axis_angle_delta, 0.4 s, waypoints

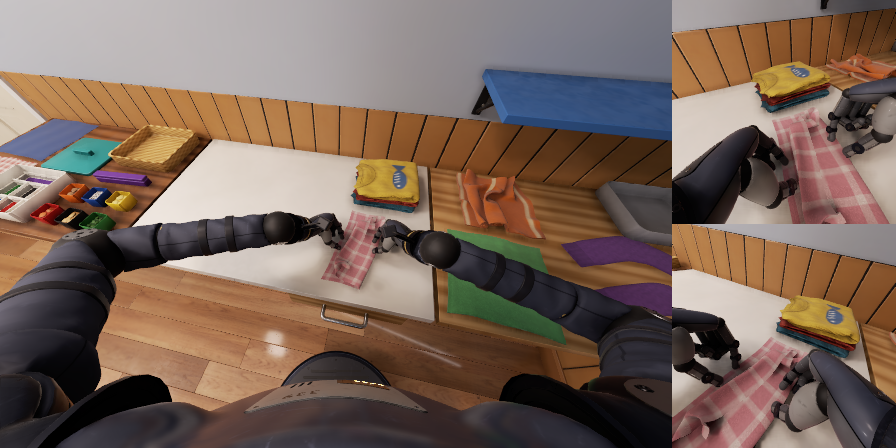R 458 -114 827, 4 44 -90, 99 -11 0, 8, tips 15 30 124, 15 64 125, 7 44 73, -10 41 65, -22 39 58. L 476 -11 820, -14 -49 -86, -96 27 1, 10, tips 15 -29 124, 15 -65 125, 6 -43 74, -10 -40 66, -21 -39 59. Base. Head 0 53. Camera 124 0 1377, 60 0 -80, 0 -100 0

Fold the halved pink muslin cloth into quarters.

right position: 0.2 -0.1 0.4; rotation: -0.37 -0.38 0.85 3.0; gripper: 1.3; thumb: 0.0 -0.3 0.0; index: 0.0 0.3 0.0; middle: 0.0 0.0 0.1; ring: 0.0 0.0 0.2; little: 0.0 0.0 0.2
left position: -0.1 0.0 0.4; rotation: -0.66 -0.74 -0.08 0.1; gripper: 1.2; thumb: 0.0 0.0 0.0; index: -0.1 -0.2 0.0; middle: 0.0 0.0 0.0; ring: 0.0 0.0 0.0; little: 0.0 0.0 0.0
base: 0.0 0.0 0.0
